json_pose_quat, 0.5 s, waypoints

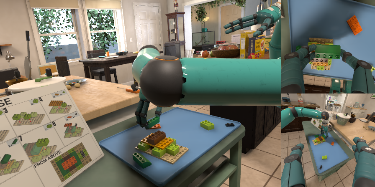R 389 20 1173, 36 86 -37, 93 -31 18, 126, tips 0 -75 146, 12 74 147, -12 74 147. L 508 376 893, 7 2 -100, 26 -96 0, 57, tips 0 37 145, 12 -37 147, -12 -37 146. Base. Camera -44 749 1182, 82 -50 -27, -54 -83 -10
{"right": {"position": [0.389, 0.020, 1.173], "rotation": [0.264, -0.639, -0.525, -0.497], "gripper": 0.126, "thumb": [0.000, -0.075, 0.146], "index": [0.012, 0.074, 0.147], "middle": [-0.012, 0.074, 0.147]}, "left": {"position": [0.508, 0.376, 0.893], "rotation": [0.003, -0.991, -0.132, -0.035], "gripper": 0.057, "thumb": [0.000, 0.037, 0.145], "index": [0.012, -0.037, 0.147], "middle": [-0.012, -0.037, 0.146]}, "base": [0.000, 0.000, 0.000]}

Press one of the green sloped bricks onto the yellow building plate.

{"left": {"position": [0.494, 0.401, 0.867], "rotation": [0.002, -0.992, -0.124, 0.000], "gripper": 0.042, "thumb": [0.000, 0.003, 0.134], "index": [0.012, -0.008, 0.140], "middle": [-0.012, -0.011, 0.140]}}
